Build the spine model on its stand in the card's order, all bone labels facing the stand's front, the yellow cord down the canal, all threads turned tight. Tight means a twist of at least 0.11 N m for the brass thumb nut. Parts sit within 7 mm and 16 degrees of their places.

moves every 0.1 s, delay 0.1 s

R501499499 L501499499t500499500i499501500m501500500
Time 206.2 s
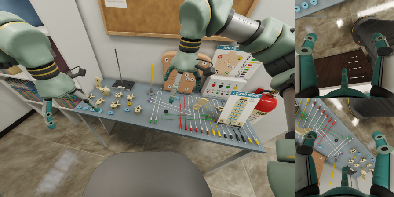C544 R526567333500600500400500498142t500418647i571541647m429541647e590529312 L425577313500600500600500501142t500582647i571459647m429459647e366541283

L501492499t500491500i492505500m508505500
L501483499t500488500i490506500m510506500
L501473499t500489500i490505500m510506500
L501469498t500492500i491505500m509505500
L501473498t500494500i490505500m510506500
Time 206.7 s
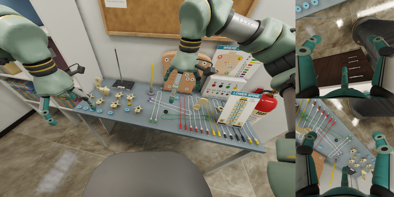C544 R526567333500600500400500498142t500418647i571541647m429541647e590529311 L425573313500600500600500501125t500571647i561465647m439465647e366538283

L501482498t500495500i490506500m510506500
Lt500495500i491506500m510505500
Lt500493500i490506500m510506500
Lt500492500i490506500m510506500
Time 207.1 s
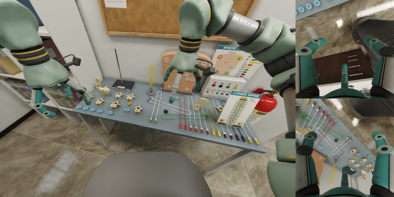C544 R526567333500600500400500498142t500418647i571541647m429541647e590529312 L425567313500600500600500501103t500563647i550471647m450471647e367534283

Lt500492500i496502500m504502500
Lt500492500i496502500m504502500
Lt500491500i497501500
L502498498t500496500i499500500m500501500
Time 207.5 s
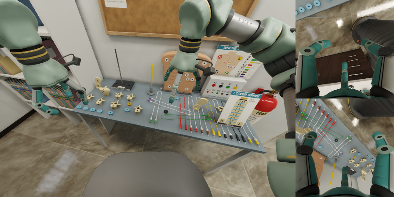C544 R526567333500600500400500498142t500418647i571541647m429541647e590529311 L425567313500600500600500501084t500554647i542476647m458476647e367534283

Lt500495499i489506498m511507498
Lt500497500i499501500m501501500
Lt500491499i490506498m510505498
Lt500499500i504498500m496497500
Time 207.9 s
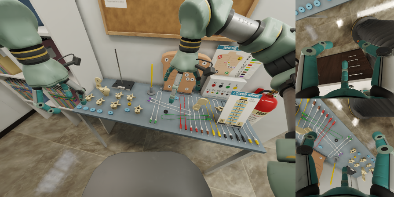C544 R526567333500600500400500498142t500418647i571541647m429541647e590529312 L425567313500600500600500501070t500547646i536479646m464480646e367534283

Li504498500
hold
R501498498 L501498499
R501494498e499496501 L501494499e501496501
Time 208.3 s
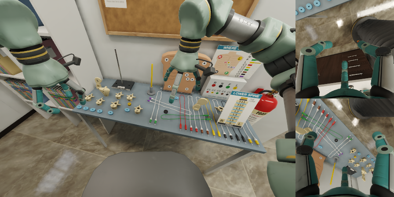C544 R526567333500600500400500498142t500418647i571541647m429541647e590529312 L425567313500600500600500501073t500545646i539478646m461478646e367534283

R501486498e499488501 L501486499e501489501
R500477499e499479500 L501477498e501480501
R500468499e498471500 L501468498e502472501
R500467499e498470500 L501466498e501470501
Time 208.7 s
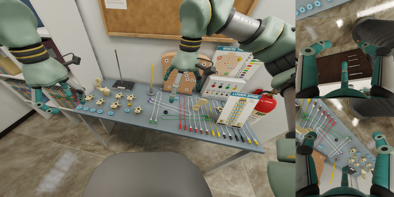C544 R526566333500600500400500499142t500418647i571541647m429541647e590528311 L425566313500600500600500501075t500546646i539477646m461477646e367533283

R501468498e499471500 L501468499e501470501
R501471499e499473501 L501471499e501473501
R501473499e500474501 L501473499e500474501
R501472499e500473501 L501471499e500473501
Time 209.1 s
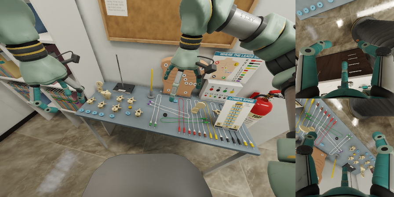C544 R526565333500600500400500498142t500418647i571541647m429541647e590527311 L425565313500600500600500501075t500546646i539477646m461477646e368532283

R501471499e500472501 L500470499e500472501
R501472498e500473501 L500471499e500473501
R501477498e500478502 L501477498e499477502
Re500486502 L501486498
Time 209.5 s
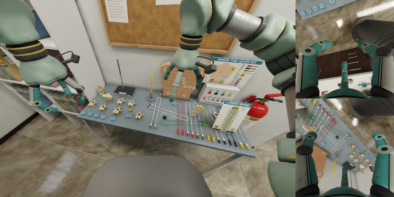C544 R526565333500600500400500498142t500418647i571541647m429541647e590528311 L425565313500600500600500501075t500546646i539477646m461477646e368533282

hold
hold
hold
hold
